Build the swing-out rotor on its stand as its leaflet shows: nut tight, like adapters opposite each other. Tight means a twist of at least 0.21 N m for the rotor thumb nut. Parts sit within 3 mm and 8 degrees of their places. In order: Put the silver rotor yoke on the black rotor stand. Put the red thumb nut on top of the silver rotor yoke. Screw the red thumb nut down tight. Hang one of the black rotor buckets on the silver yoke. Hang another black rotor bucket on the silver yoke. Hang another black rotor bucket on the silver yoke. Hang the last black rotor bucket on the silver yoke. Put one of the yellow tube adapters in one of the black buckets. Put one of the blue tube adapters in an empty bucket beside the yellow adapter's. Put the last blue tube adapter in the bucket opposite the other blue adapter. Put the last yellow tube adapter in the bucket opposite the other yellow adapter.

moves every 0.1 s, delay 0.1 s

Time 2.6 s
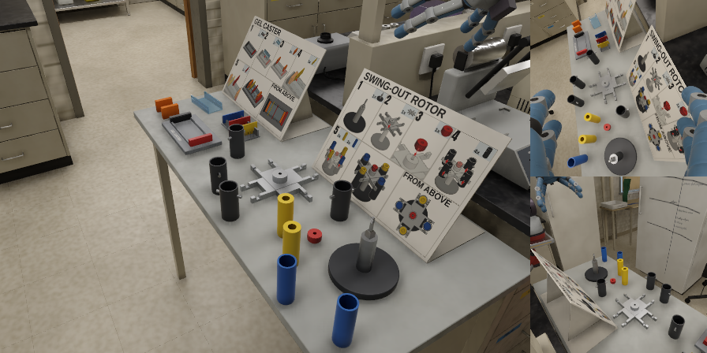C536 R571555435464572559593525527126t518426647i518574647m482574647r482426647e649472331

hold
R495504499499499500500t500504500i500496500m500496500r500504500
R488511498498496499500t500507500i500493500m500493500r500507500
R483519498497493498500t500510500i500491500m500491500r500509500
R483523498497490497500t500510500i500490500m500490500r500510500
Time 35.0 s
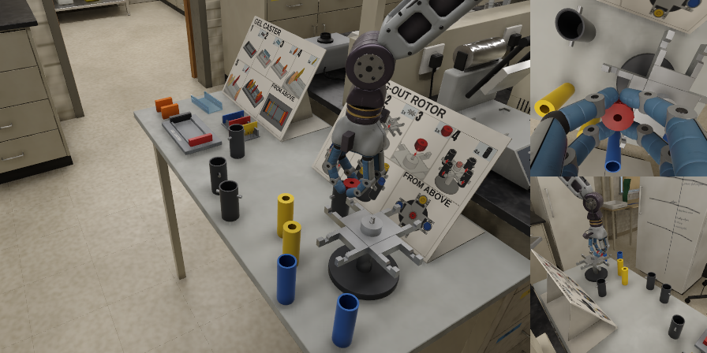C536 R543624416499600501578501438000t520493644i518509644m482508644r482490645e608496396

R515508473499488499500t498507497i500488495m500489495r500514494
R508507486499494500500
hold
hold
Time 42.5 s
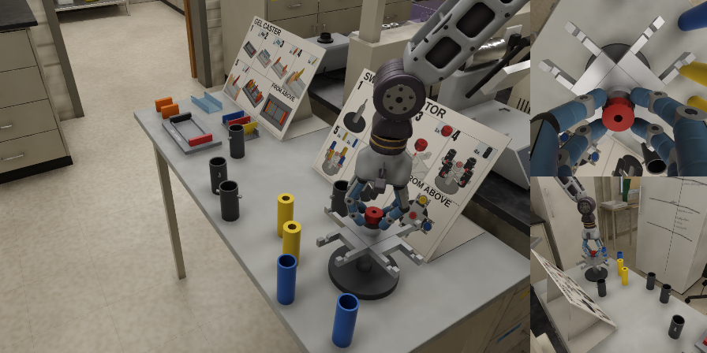C536 R549631404500600500402500519023t518481647i518520647m482520647r482480647e608495391

R500500500500443499500
R500500500500443499500
R500500500500444500500
R500500499500444500500
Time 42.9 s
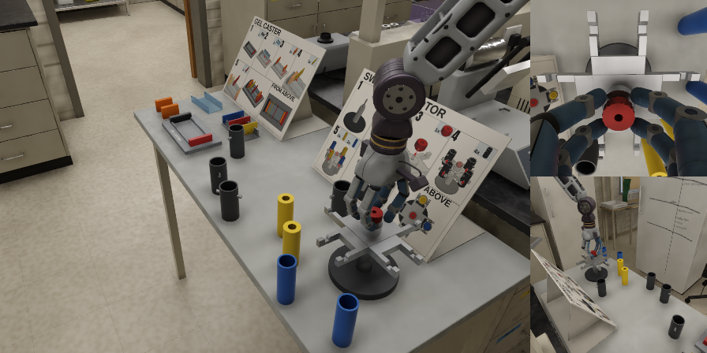C536 R549631404500600500419500441023t518481647i518520647m482520647r482480647e608495391

R500500500501444500500
R500499500501443500500
R500499500500443499500
R500500500500444499500
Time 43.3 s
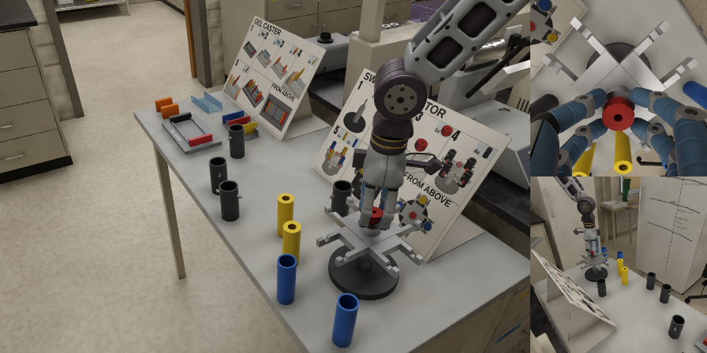C536 R550631404500600500488500401023t518481647i518520647m482520647r482480647e608495391

R500500500500444500500
R501500500500444500500
R500500500501444500500
R500500500501447500500
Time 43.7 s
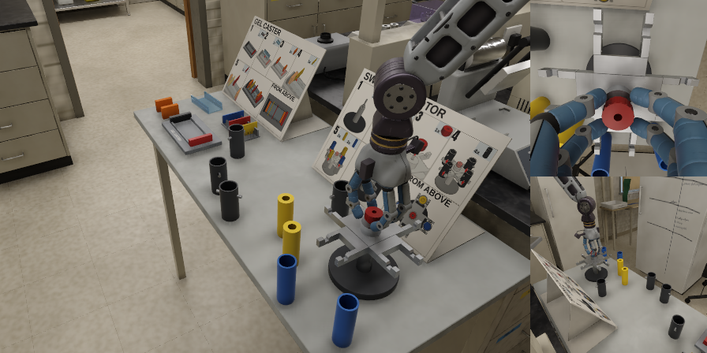C536 R550631404500600500565500424023t518481647i518520647m482520647r482480647e608495391

R500500499500466500500
R500500500500487500500
R500500500
hold
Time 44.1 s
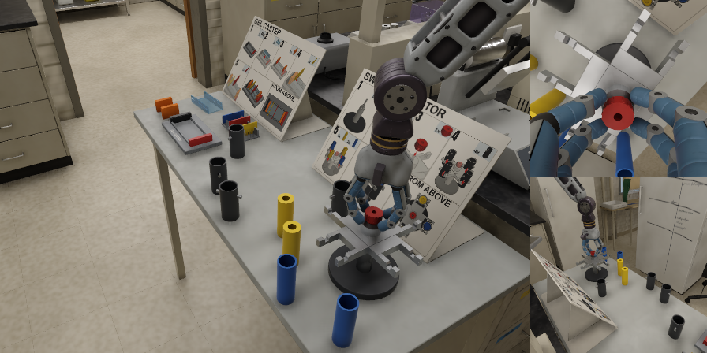C536 R550631404500600500590500456023t518481647i518520647m482520647r482480647e608495391

Rt500502500i500498500m500498500r500502500
R500500500500501500500t500505500i500495500m500495500r500505500
Rt500505500i500495500m500495500r500505500
R500500500500502500500t500505500i500494500m500495500r500506500
R500500500500506500500t500500499i500494500m500495500r500506500
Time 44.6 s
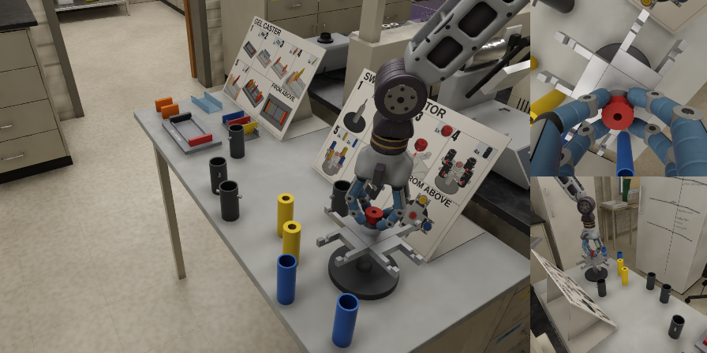C536 R550631404500600501589501455016t518484647i518516647m482516647r482484647e608495390

R500500500500525500500t500502499i500499499m500499499r500501499
R500500500500544500500t500505498i500495498m500495498r500505498
R500500500499554500500t500509498i500491496m500491496r500509496
R500500500499556500500t500509497i500489495m500490496r500511495
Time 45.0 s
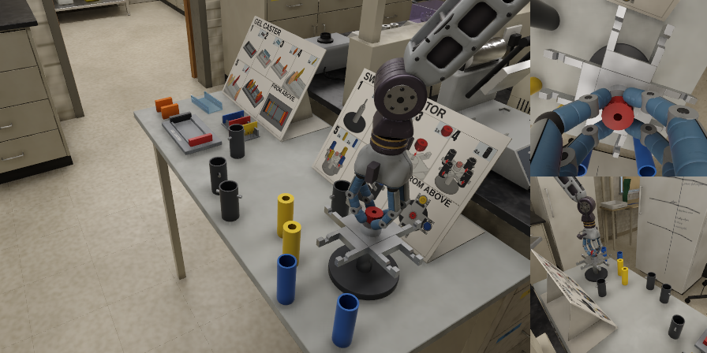C536 R550631404500600501569501427010t518486646i518512646m482513646r482488646e608495390

R500500500500557500500t500508497i500489495m500490496r500511495
R500499500500557500500i500489495r500511495
R500499500500557501500t500509497i500488495m500489496r500512495
R500499500500556501500
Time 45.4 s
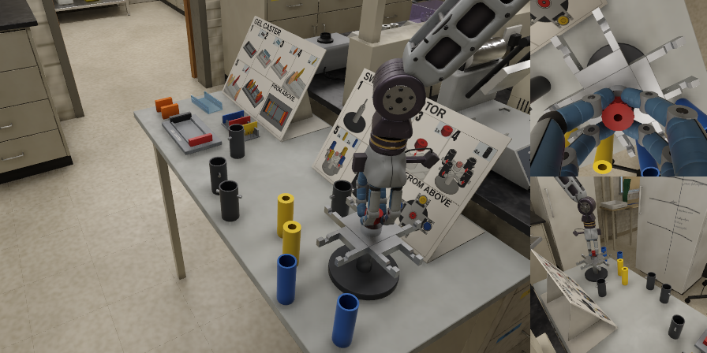C536 R549631404500600500494500400006t519489646i518511645m482510645r482490645e608495391

R500499500500556500500
R500499500499557500500
R500499500499557501500i500487495m500489495r500513495
R501499500500557501500
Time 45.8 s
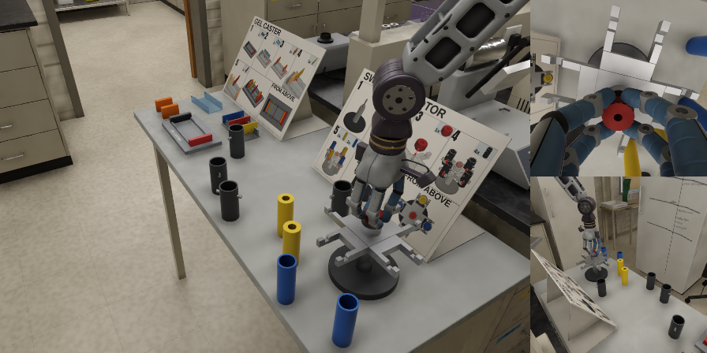C536 R549631404500600500422500437005t519490646i518510645m482510645r482490646e608495391

R501500500500556500500
R500500499500556500500
R500500500500557500500
R500500500500557500500
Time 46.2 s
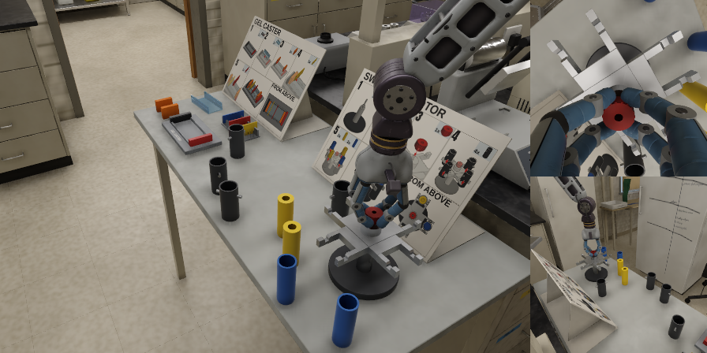C536 R550631404500600501401500514004t519490646i518510646m482510645r482491646e608495391

R500500500499556501500
R500500500500556501500
R500499500500557500500
R500500500500557500500
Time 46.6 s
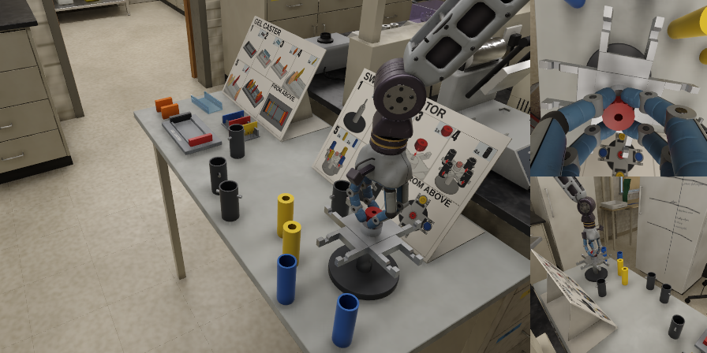C536 R550631404500600500443500582004t519490646i518510646m482510645r482491646e608495391

R501500500500557501500
R501500499500556501500i501488495r501511495
R500500500500556500500
R500500500500557500500
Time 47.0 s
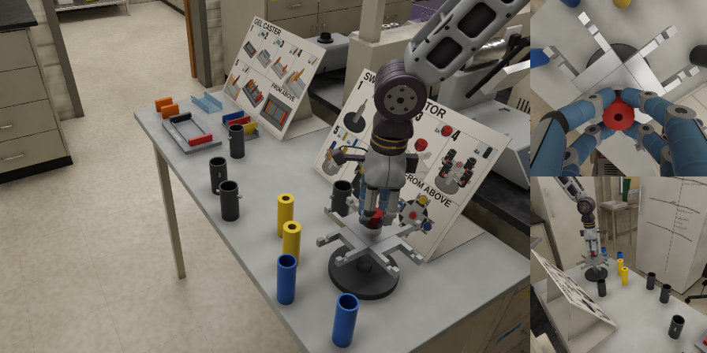C536 R550631404499600500522500598004t519490646i518510646m482510645r482491646e608495391

R501500500500557500500
R501500500500556501500
R500500499500556500500t499508496i501488495m501490496r501511495
R500500499499553500500
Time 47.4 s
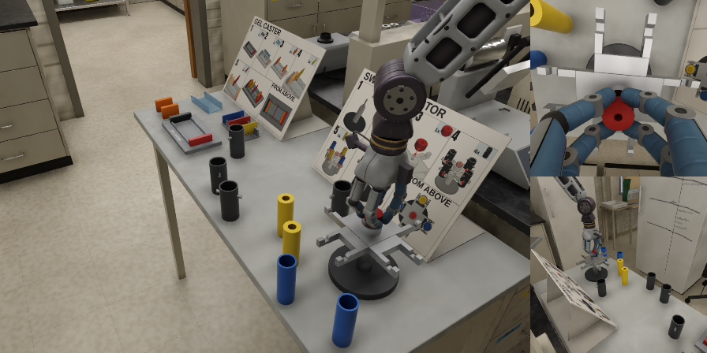C536 R550631404500600501586500550004t519490646i518510646m482509645r482491646e608495391

R501500500500534500500
R501499500500513500500
Rt499509496i501488495m501490496r501512495
hold
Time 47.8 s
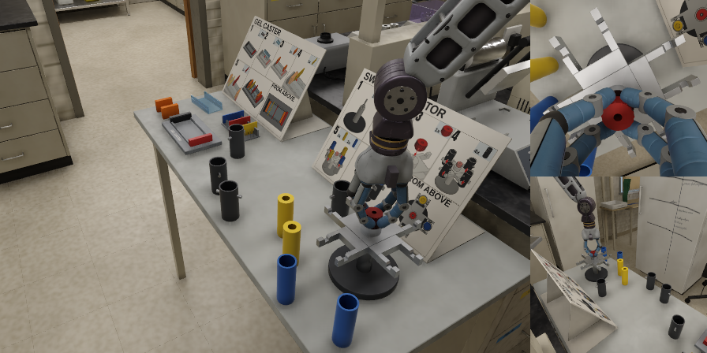C536 R550631404500600500600500502004t519490646i518510646m482509645r482490646e608495391

Rt499507497i501491496m501492497r501509496
Rt500502499i500497499m500497499r500503499
Rt500499500i500501500m500501500r500499500
R500500500500499500500
R500500500500498500500i500501500m500501500
R500500500500498500500t500499500i500501500m500501500r500500499
R500500500500494500500t500497500i500503500m500503500r500497500
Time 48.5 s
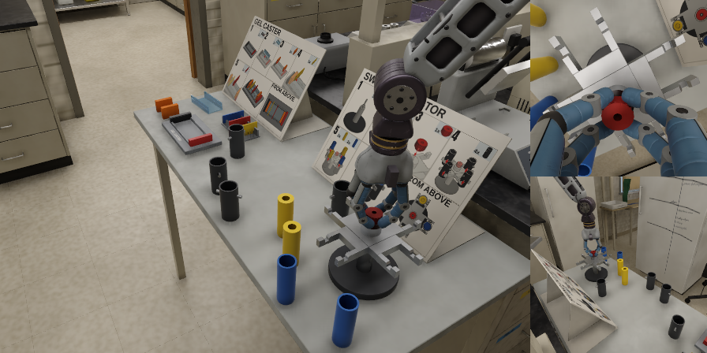C536 R550631404500600500600500503007t519488646i518511646m482510646r482488646e608495391

R500500500500475500500t499492500i500508500m500509500r500492500
R500500500500456500500t499492500i500509500m500510501r500491500
R500500500500446500500t499494500i500507500
R500500500500444500500t500499500i500502500m500502500r500498500
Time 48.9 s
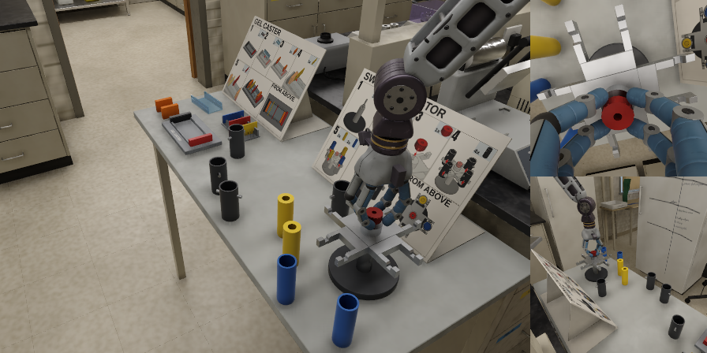C536 R550631404500600500593500536021t519481646i518518646m482517646r482482646e608495391

R500500500501443500500t500501500m500500501
R500500500501443500500
R500500500500444500500
R500500501500444499500r500501501
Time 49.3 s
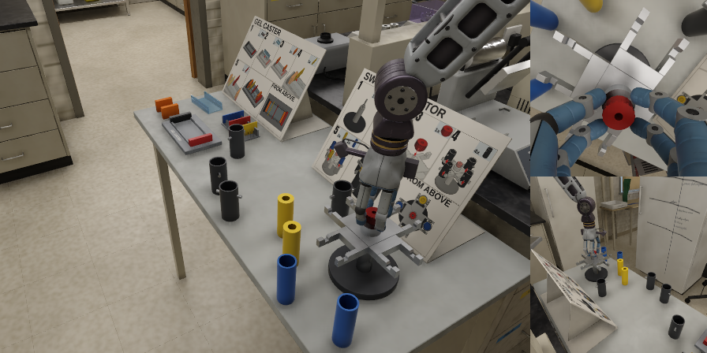C536 R550631404500600501536499593024t519480646i518520646m482520647r482480646e608495390

R500500500500444500500
R499500500500444500500
R500500500500444500500
R500500500500443499500
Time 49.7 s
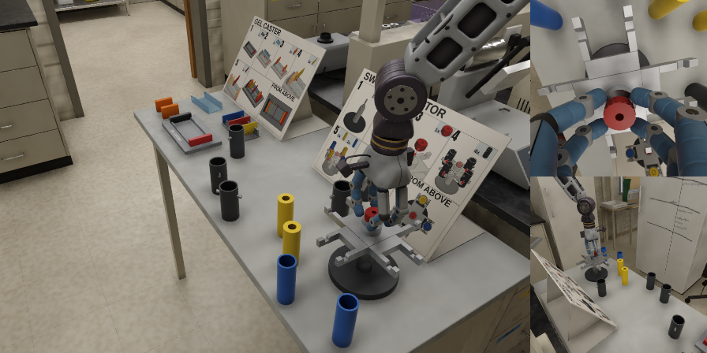C536 R550631404500600500457500590023t519480646i518520646m482520647r482481647e608495391

R500500500500443500500
R499500500500444500500
R500500500501444500500
R500500500501443500500
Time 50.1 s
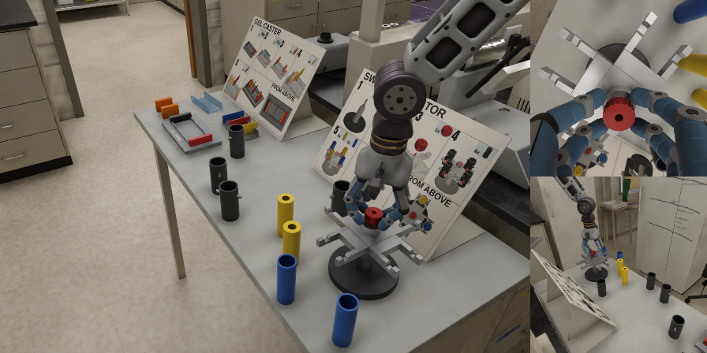C536 R550631404500600500404500530023t519480646i518520646m482520647r482481647e608495391

R500500499500443499500
R500500500500444499500
R500500500500444500500
R500500500500444500500
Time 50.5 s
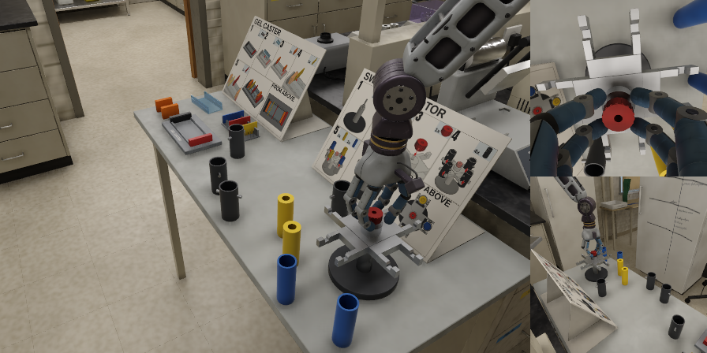C536 R549631404500600500414500450023t519480646i518520646m482520647r482481647e608495391

R500500500500444500500
R500500500501443500500
R500500500501443500500
R500500499500444499500
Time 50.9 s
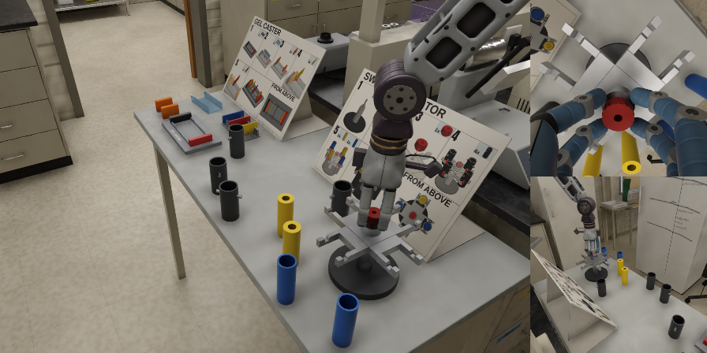C536 R550631404499600500478500402023t519480646i518520646m482520647r482481647e608495391

R500500500500444499500
R500500500500444500500
R500500500500444500500
R501500500501447500500
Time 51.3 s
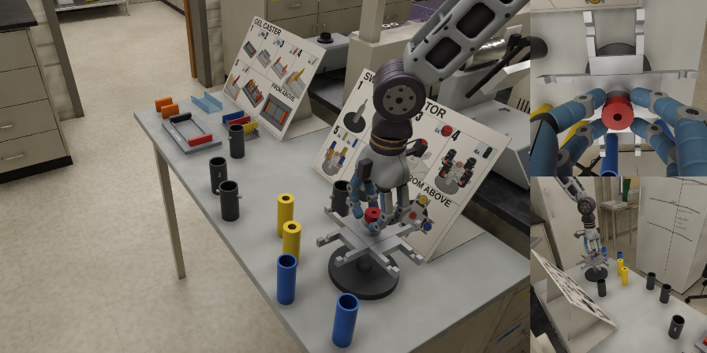C536 R550631404500600500557500418023t519480646i518520646m482520647r482481647e608495391

R500500500501466500500
R500500500500487500500
hold
hold
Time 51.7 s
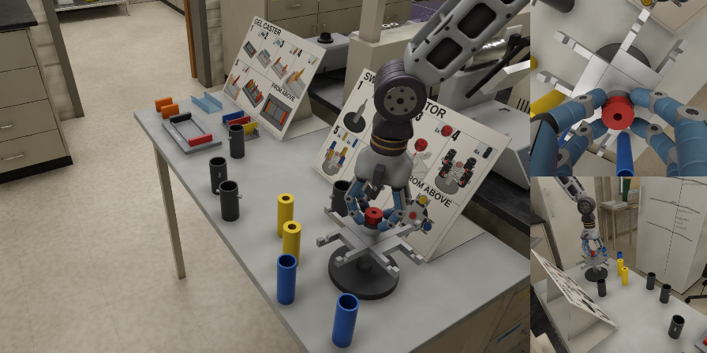C536 R550631404500600500590500456023t519480646i518520646m482520647r482481647e608495390

R500500500500501500500t500501501m500497500r500503500
Rt500504501i500496501m500494500r500506500
R500500500500502500500t500505500m500494500
R500500500500507500500t500506499i500495500m500494499r500506499
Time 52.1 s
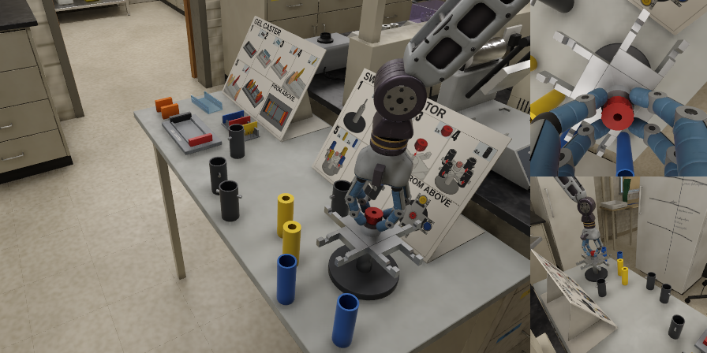C536 R550631404500600500589500455019t519483647i518518647m482516647r482484647e608495391

R500500500500525500500t500506500i500494500m500495500r500505500
R500500500500544500500t500501500i500494500
R500500500500554500500t500502499i500497499m500497499r500503499
R500500500500556500500t500506497i500493496m500492496r500508496
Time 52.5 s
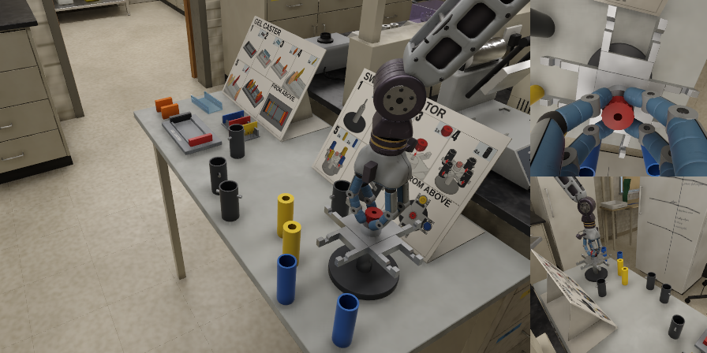C536 R550631404500600500561500421011t519486647i518513647m482512647r482488647e608495391

R500500500500557501500t500510496i500489495m500487494r500512494
R501500500500557501500t500510496i500488495m500487494r500513494
R501499500499556500500
R501499500499556500500m500489495
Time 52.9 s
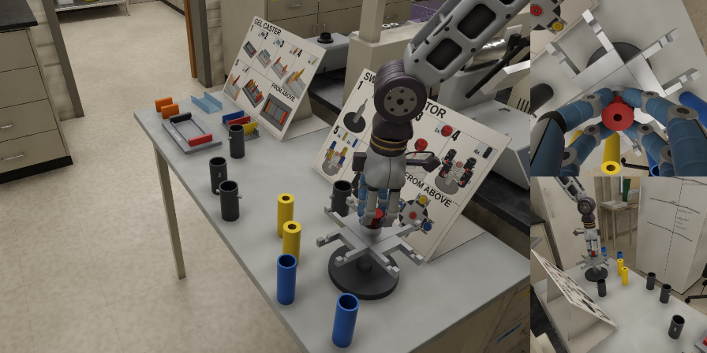C536 R549631404499600501483501401008t519488646i518512646m482509646r482490646e608495390

R501499500500557500500
R501499500500557500500
R501499500500557500500
R501499499500557501500
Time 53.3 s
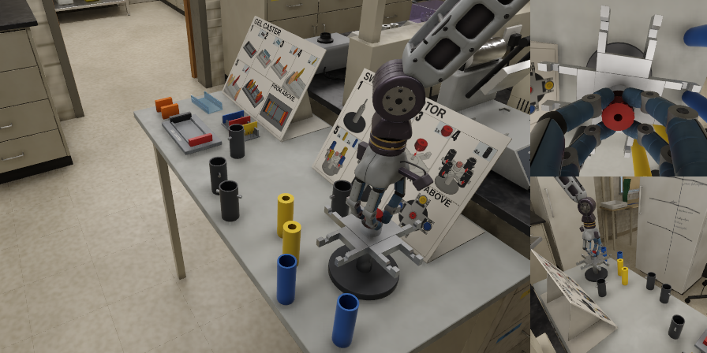C536 R549631404500600501416500445007t519488646i518512646m482509646r482490646e607495391

R501499499500556501500
R501499499499556500500
R501499500499557500500
R501499499500557500500
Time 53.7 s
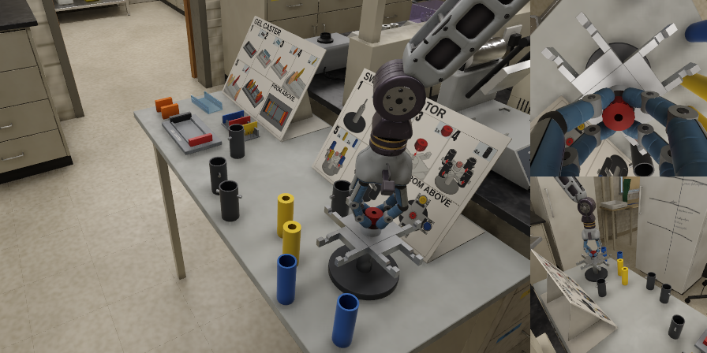C536 R550631404500600500403500524007t519489646i518512646m482510646r482491646e607495391

R500499499500556501500
R500499499500556501500
R500499500500557500500
R500499500499557500500
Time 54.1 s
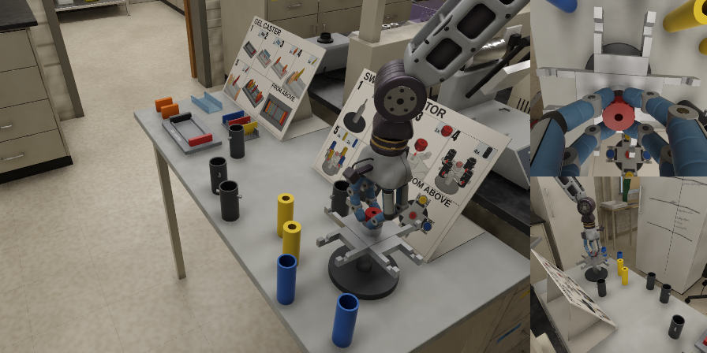C536 R550631404500600501452499588007t519489646i518512646m482510646r482491646e608495391

R500499500500557501500
R500499499500557501500
R500499499500556500500
R500499500500556500500
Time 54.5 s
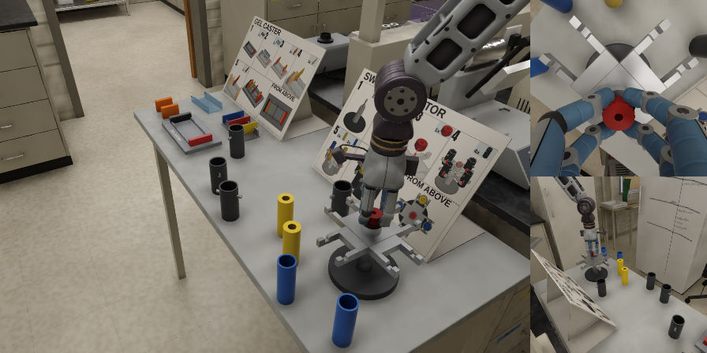C536 R550631404500600500532500595007t519489646i518512646m482509646r482491646e608495391

R500499500500557500500
R500499500500557501500
R501499500500556501500i500488495r500510496
R501499500500553500500
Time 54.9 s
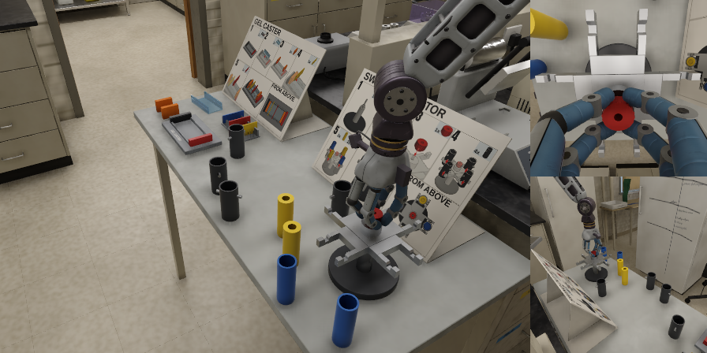C536 R550631404500600501591500541007t519489646i518512646m482509646r482491646e607495391

R500499500499534500500
R500499500500513500500
Rt499506497i501491496m501492496r501508496
Ri501493497m501493497r501507497
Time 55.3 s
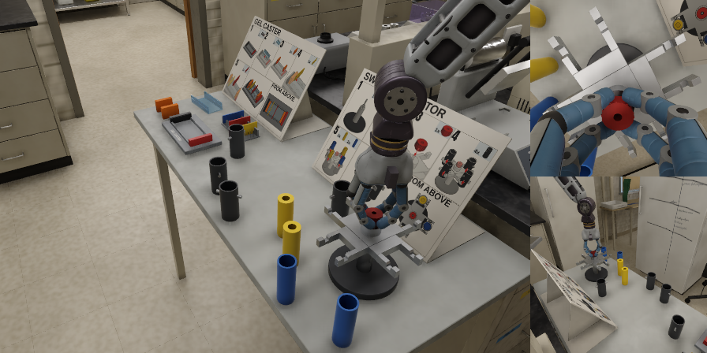C536 R550631404500600501600500501007t519488646i518512646m482509646r482491646e607495391

Rt499505498i501493497m501494497r501506497
Ri501493497m501494497r501507497
Ri501493497m501494497r501507497
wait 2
Rt500503499i500496499m500497499r500504499
Rt500499500i500499500m500499500r500501500
R501498501500499500500i500501500m500501500r500499500
R501499501500498500500
R500499500500498500500t500499500i500501500m500501500r500499500
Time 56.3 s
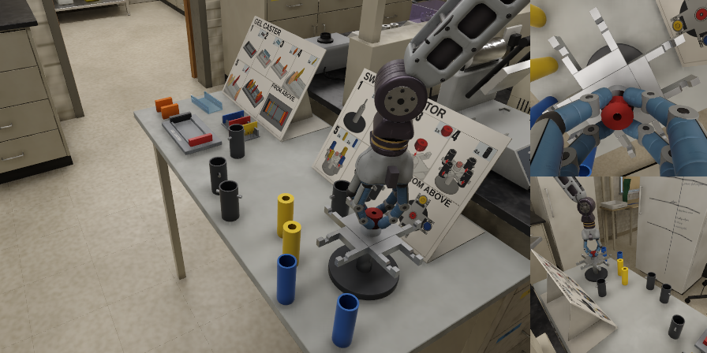C536 R550631404500600501600500503011t519486647i518513647m482510646r482488647e608495391

R500499500500494500500i500501500m500502500
R500499500500476500500t500495500i500505500m500506500r500495499
R500500501500456500500t499494499i500507499m500508500r500492499
R500500501500446500500t499494500i500505500r500492500
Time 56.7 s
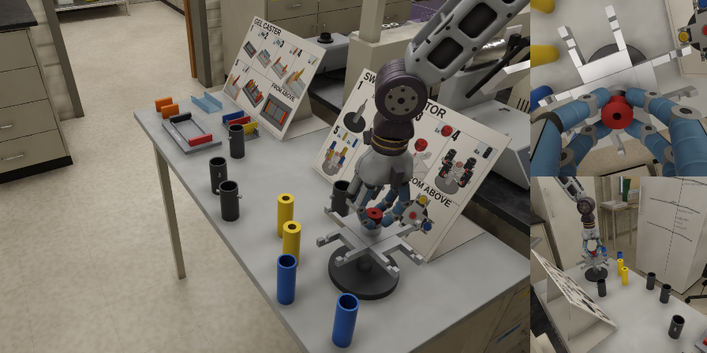C536 R550631404500600501596500527017t519483647i518516646m482514646r482485646e608495391

R500500500500444499500t500499500r500496500
R500500500500443499500
R500500500500443500500t500501500r500501500
R500500500500444500500
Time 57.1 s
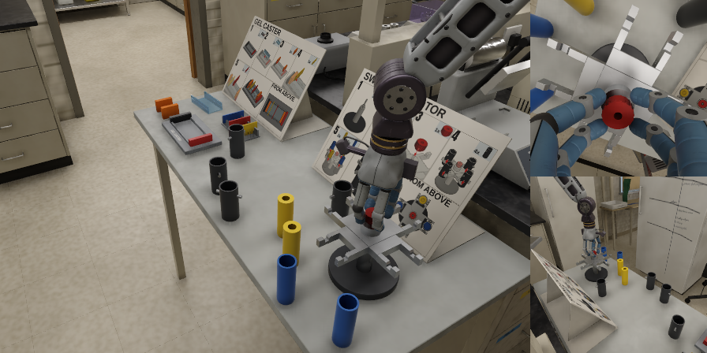C536 R550631404500600500546500589024t519480646i518520646m482519646r482480646e608495391

R500500500500444500500
R499501500500443500500
R500500500500443500500
R500500500500444500500
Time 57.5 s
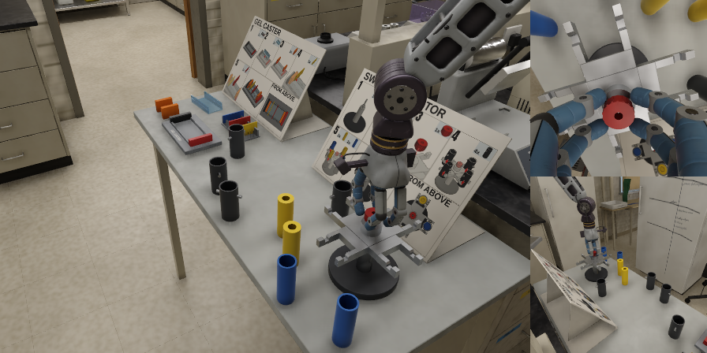C536 R550631404500600500466500594024t518480646i518520646m482519646r482480646e608495391

R500500500500444500500
R500500500501443500500
R500500500501443500500
R500500500500444499500
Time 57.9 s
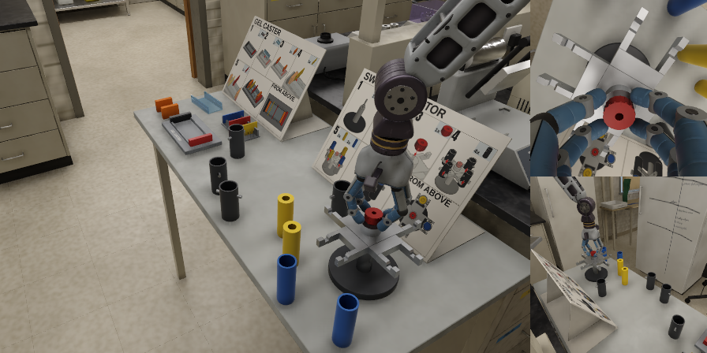C536 R550631404499600501408499539024t518480646i518520646m482519646r482480646e608495391

R499500500500444499500
R500500499500444500500
R500500499500443500500
R500500500500443500500
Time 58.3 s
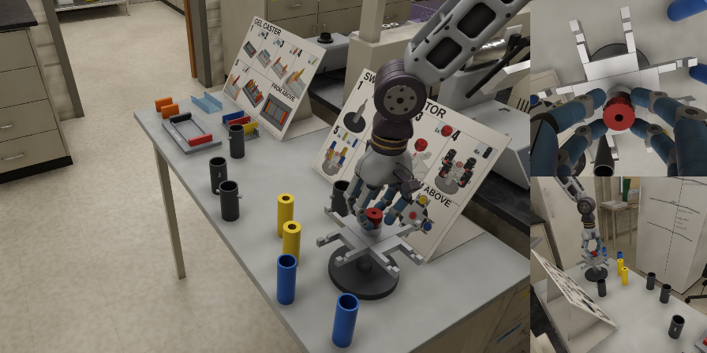C536 R550631404500600500409500459024t518480646i518520646m482519646r482480646e608495391

R500500500501444500500
R500500500501444500500
R500500500500443499500
R500500500500443499500
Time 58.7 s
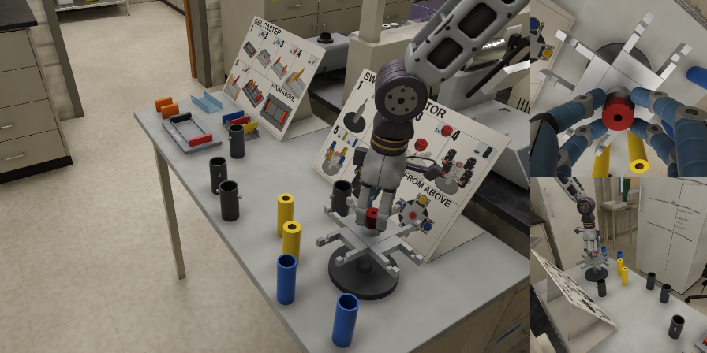C536 R550631404499600500468500405024t518480646i518520646m482519646r482480646e608495391

R500500500500444500500
R500500500501444500500
R500500500501444500500
R500500499500443500500
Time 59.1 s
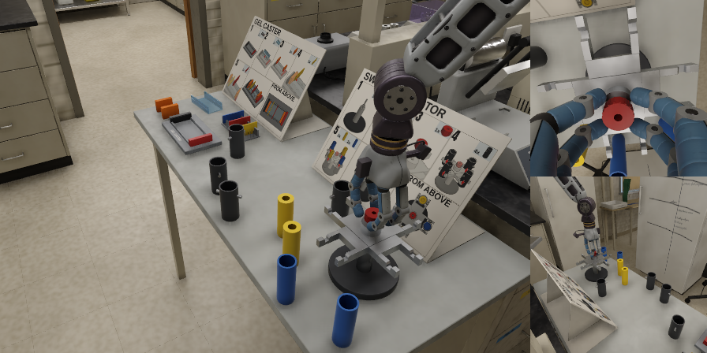C536 R550631404500600501548501412024t518480646i518520646m482519646r482480646e608495391

R500500500500447500500
R500500500500467500500
R500500500500487500500
hold
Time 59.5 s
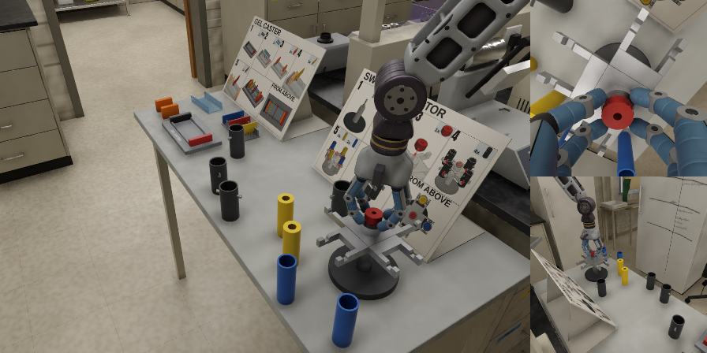C536 R550631404500600500589500455024t518480646i518520646m482519646r482480646e608495391

hold
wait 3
R500501500
hold
hold
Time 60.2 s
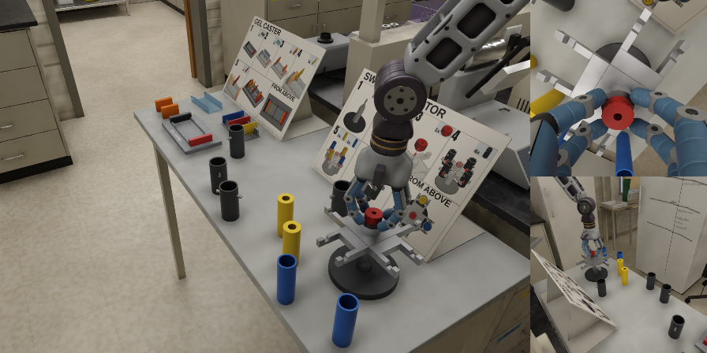C536 R550631404499600500590500456024t518480646i518520646m482519646r482480646e608495391

hold
R500500500500501500500t500503500i500497500m500498500r500503500
Rt500504500i500495500m500496500r500504500
R500500500500502500500t500504500r500504500
R500500500500506500500t500504500i500495500m500496500r500504500
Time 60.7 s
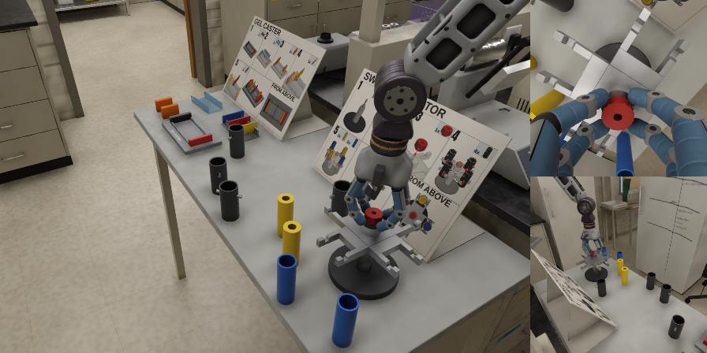C536 R550631404499600500589500455017t518483646i518517647m482517646r482483646e608495391

R500500500500525500500t500504500i500495500m500496500r500504500
R500500500500544500500t500505500i500495500r500504500
R500500500500554500500t500499500i500499500m500496500r500504500
R500500500500556500500t500503499i500497499m500497499r500503499
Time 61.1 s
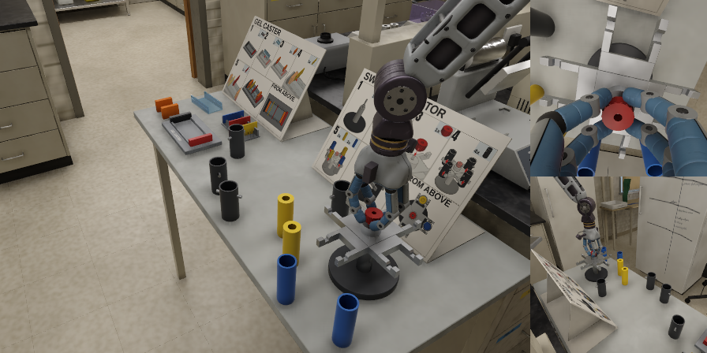C536 R550631404500600500562501421009t519486647i518512647m482513646r482487646e608495391

R500500500500557500500t500507497i500492496m500492497r500508497
R500500500499557500500t500511496i500487494m500487494r500512494
R500500500499557500500t500509496
R500500500500557500500m500490495
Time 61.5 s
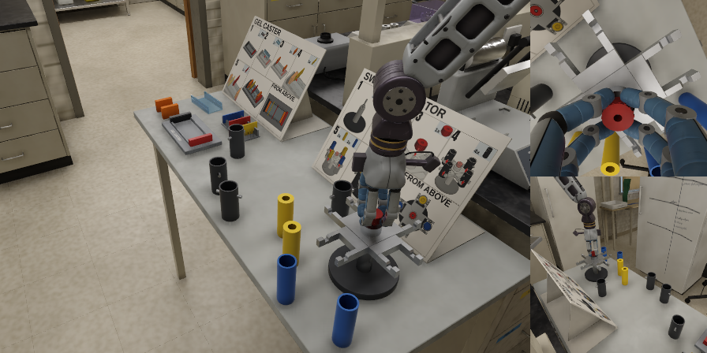C536 R549631404500600500484500401004t519489646i518510645m482510645r482489645e607495391

R500499500500557500500
R501499500500557501500
R501499500500556501500
R500499500500556500500
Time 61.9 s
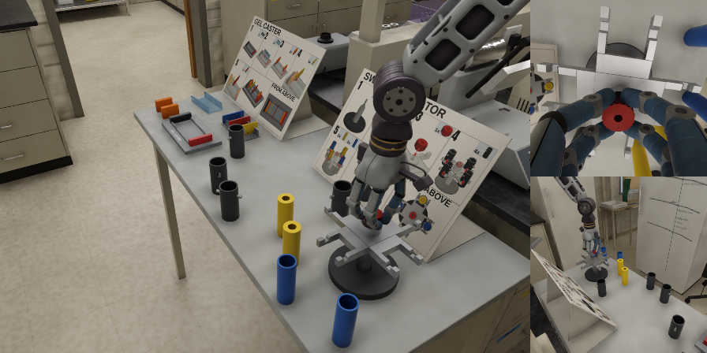C536 R549631404499600501416500446003t519490645i518510645m482510645r482490645e607495391

R500499500499557500500
R501499500500557500500
R501499500500557500500
R501499500500557501500
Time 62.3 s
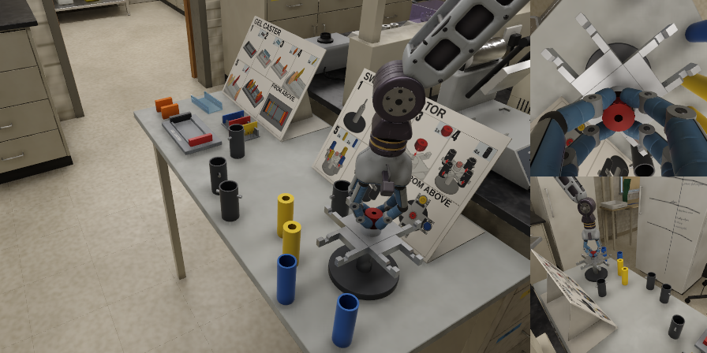C536 R549632404500600501403500525003t519490645i518510645m482510645r482490645e607495391

R501499500500557501500
R501499500500556500500
R501499500499556500500
R501499500500557500500
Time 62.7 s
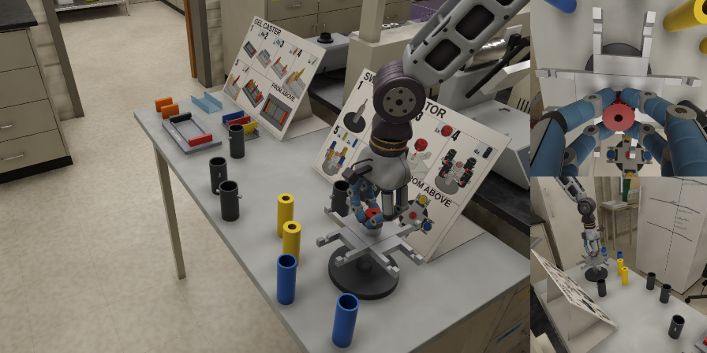C536 R550632404500600500452500588003t519490645i518510645m482510645r482490645e607495391

R501499500500557500500
R501499500500557500500
R501499500500557501500
R501499499500556501500
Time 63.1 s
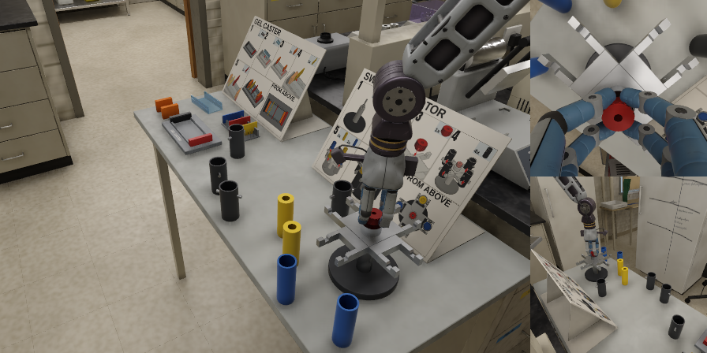C536 R550632404500600500533500594003t519490645i518510645m482510645r482490645e607495391

R501499499500556500500
R501499500499557500500
R501499500500557500500
R501499500500553500500
